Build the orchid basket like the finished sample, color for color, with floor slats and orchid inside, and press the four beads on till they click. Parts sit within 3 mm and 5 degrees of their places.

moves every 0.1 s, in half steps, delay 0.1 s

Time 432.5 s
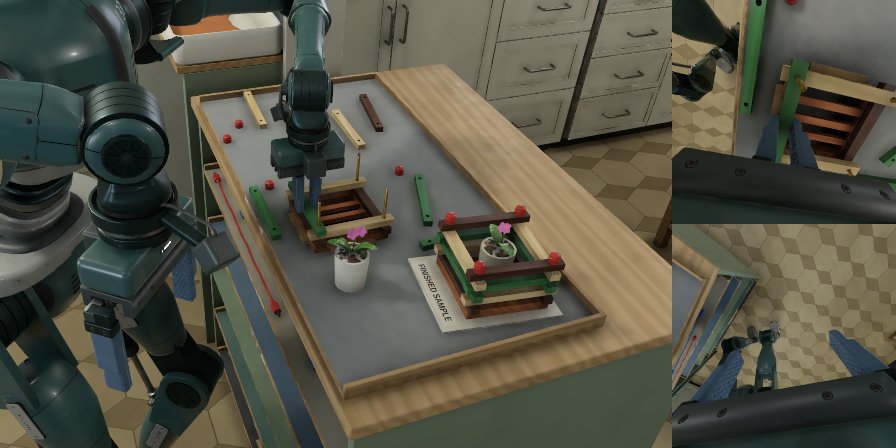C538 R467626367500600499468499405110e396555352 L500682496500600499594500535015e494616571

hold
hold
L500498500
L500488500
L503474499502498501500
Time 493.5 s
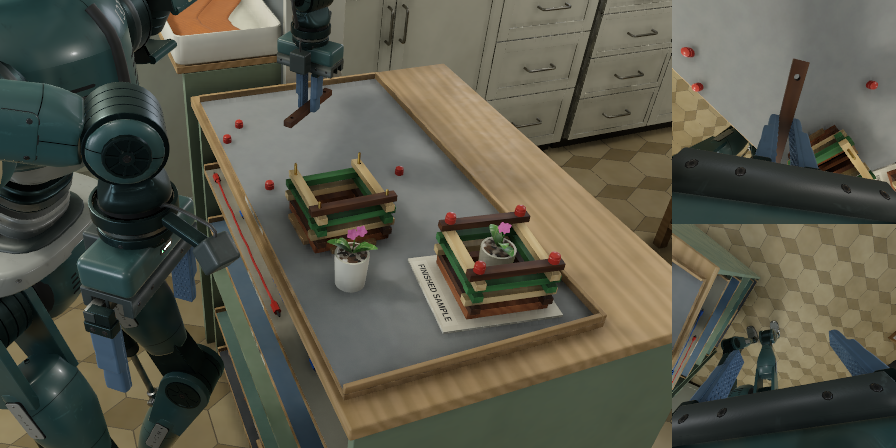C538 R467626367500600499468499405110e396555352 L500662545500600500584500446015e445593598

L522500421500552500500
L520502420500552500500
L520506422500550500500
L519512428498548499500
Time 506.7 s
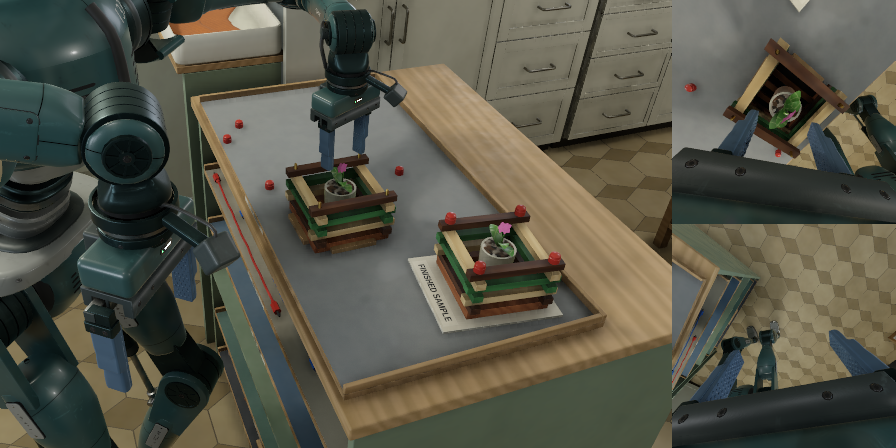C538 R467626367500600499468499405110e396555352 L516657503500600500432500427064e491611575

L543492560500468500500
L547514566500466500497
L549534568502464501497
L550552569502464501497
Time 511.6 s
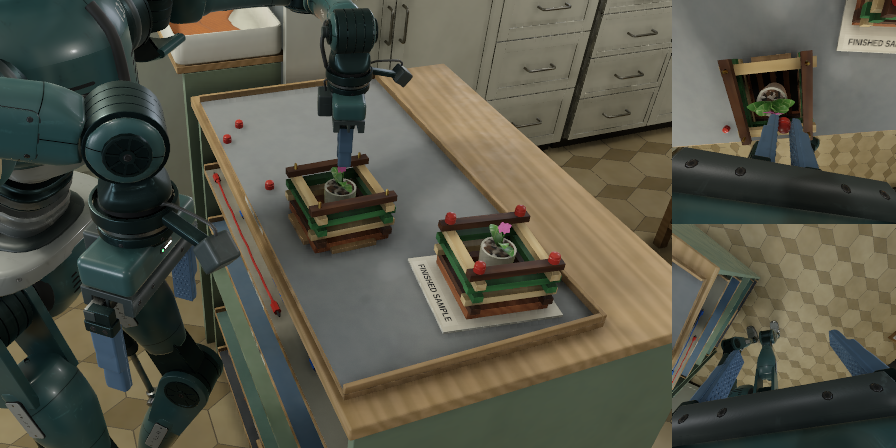C538 R467626367500600499468499405110e396555352 L512658492500600500504500400016e500613564

L465516446
L477516465
L489510483
hold
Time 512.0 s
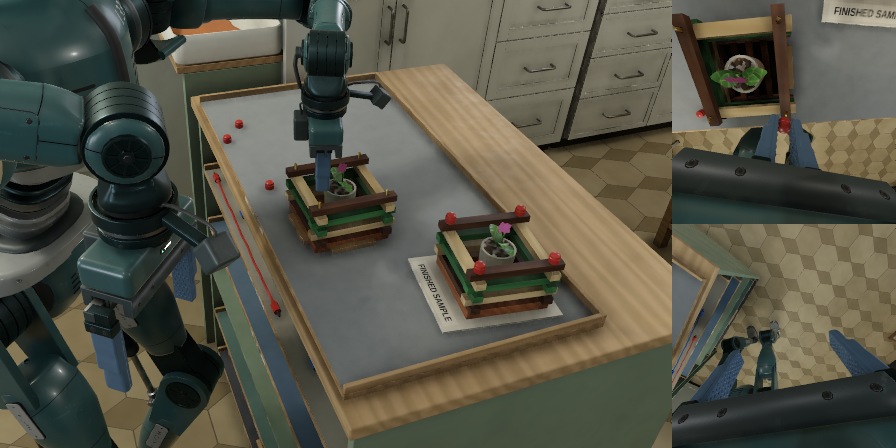C538 R467626367500600499468499405110e396555352 L505661482500600500505500400016e504616557

L500500500
hold
L500502500
L503512503
L505522504
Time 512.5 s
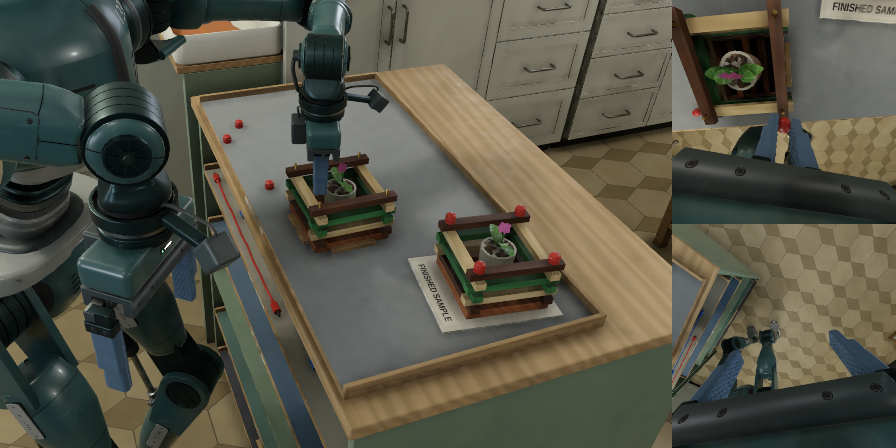C538 R467626367500600499468499405110e396555352 L505662482500600500505500400016e503616557

L505526504
L501526503
L500520500
L500512500
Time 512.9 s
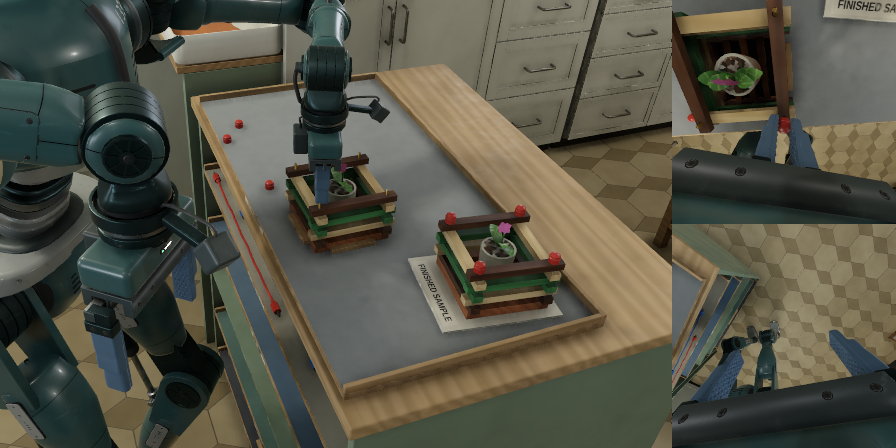C538 R467626367500600499468499405110e396555352 L506666482500600500505500400016e503618558

L500510500
L500512500
L502510501
hold
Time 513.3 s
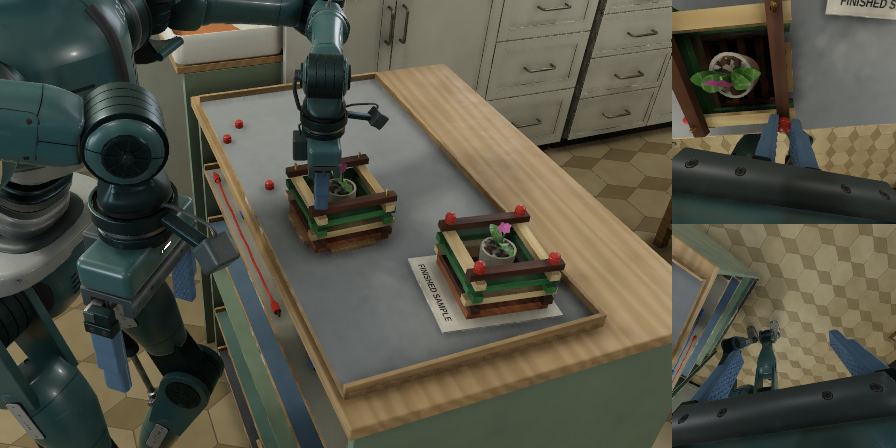C538 R467626367500600499468499405110e396555352 L506669482500600500505500400016e502619558

hold
L502502501502500501510
L501502503502500501508
hold
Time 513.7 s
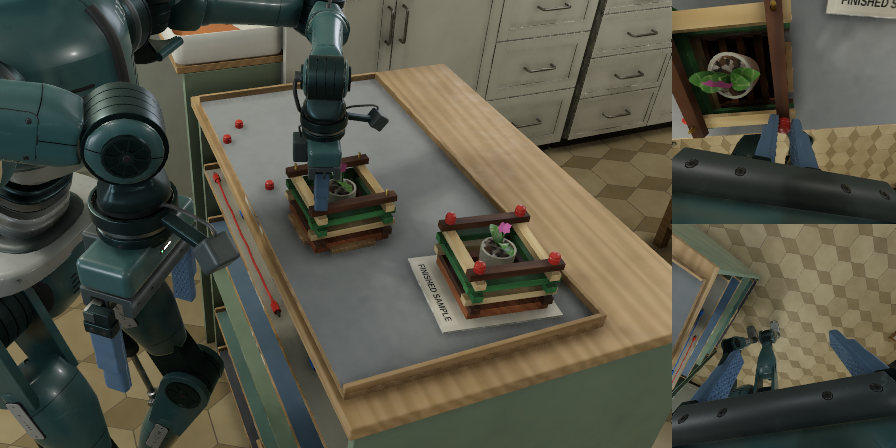C538 R467626367500600499468499405110e396555352 L506669482500600500505500400016e503619558

hold
L499492497
L501480498
L500476500
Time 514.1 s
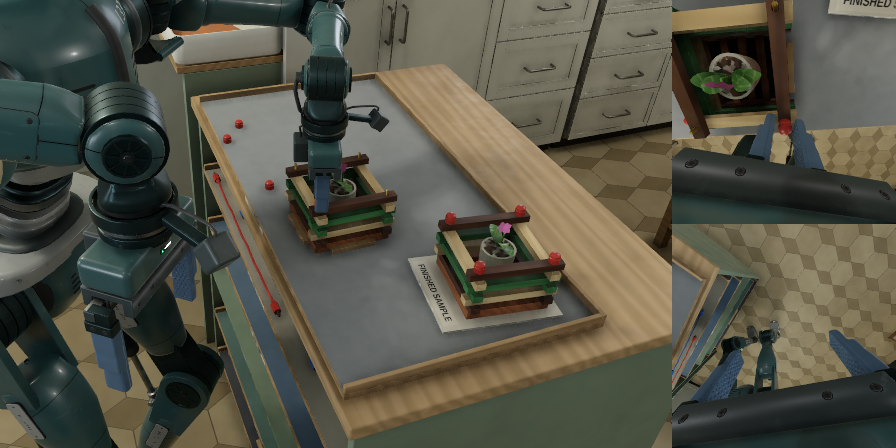C538 R467626367500600499468499405110e396555352 L506668482500600500505500400024e503618557

L499480502
L500488500
hold
hold
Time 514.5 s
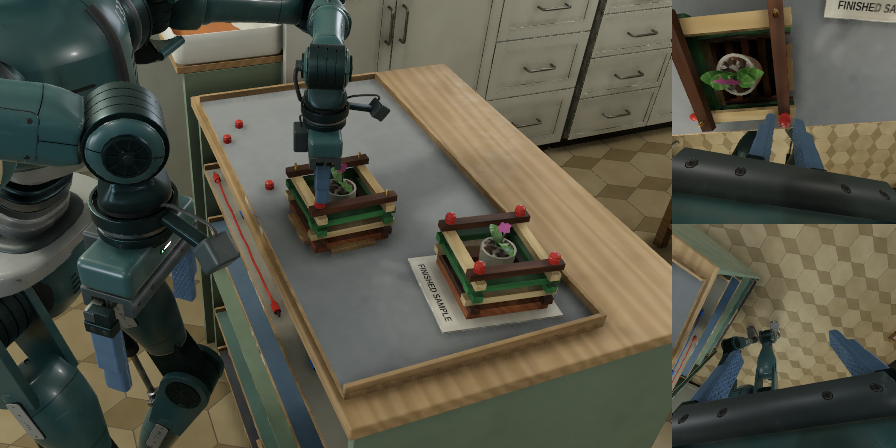C538 R467626367500600499468499405110e396555352 L506665482500600500505500400024e503617557

L500500500500500500476
hold
hold
hold
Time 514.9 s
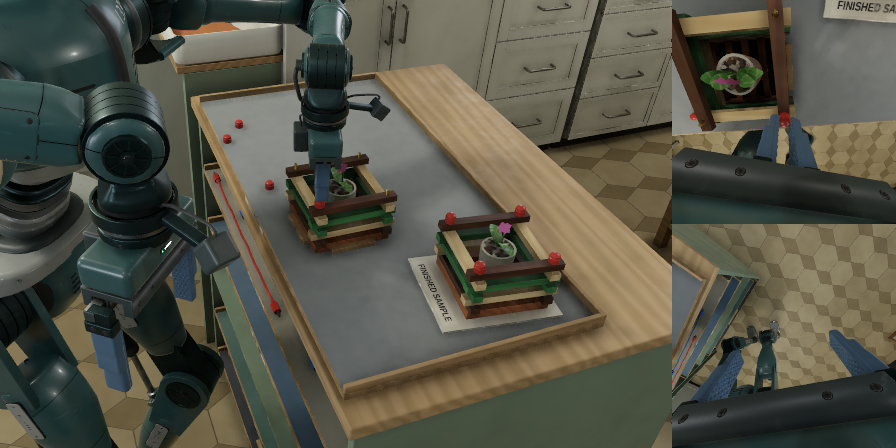C538 R467626367500600499468499405110e396555352 L506665482500600500505500400005e503617557

hold
L500506500
L500512500
L500516500
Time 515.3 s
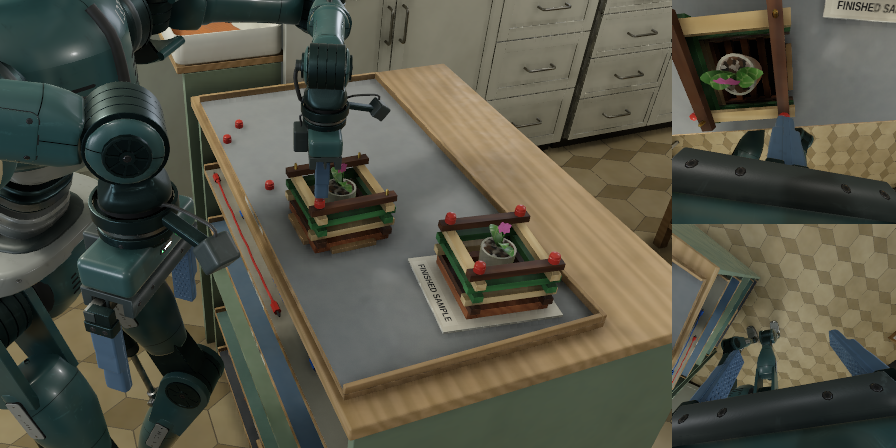C538 R467626367500600499468499405110e396555352 L506665482500600500505500400000e503617557

L500518500
L500520500
L499522502
hold
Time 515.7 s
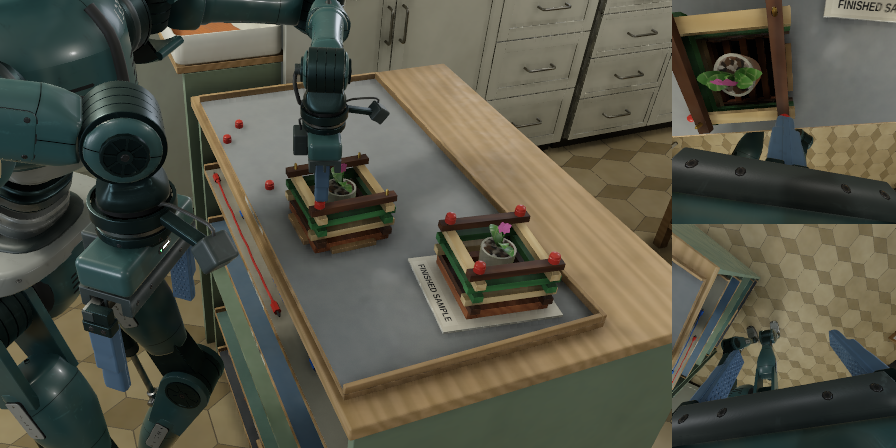C538 R467626367500600499468499405110e396555352 L506666482501600500505500400000e503618557

hold
L499514502
L499506502
L500500500
L500494500500500500525
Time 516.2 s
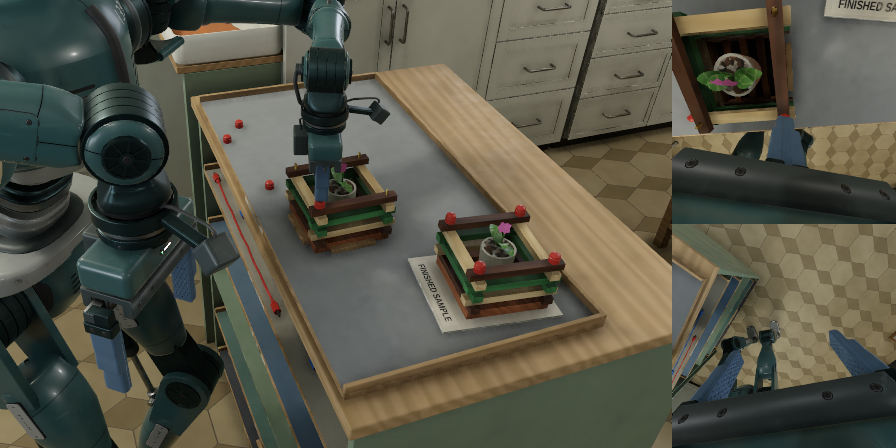C538 R467626367500600499468499405110e396555352 L506666482500600500505500400000e503618557

hold
hold
hold
hold
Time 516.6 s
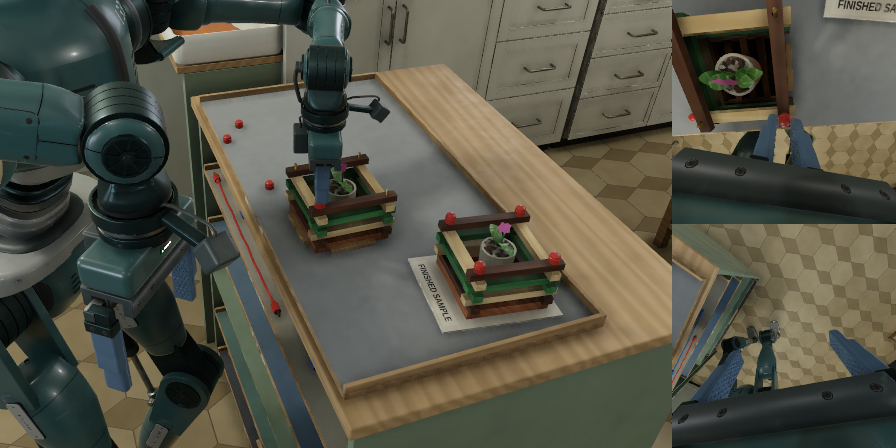C538 R467626367500600499468499405110e396555352 L506665482500600500505500400025e503618557

hold
L500502500
L500514500
L500524500
L499522502
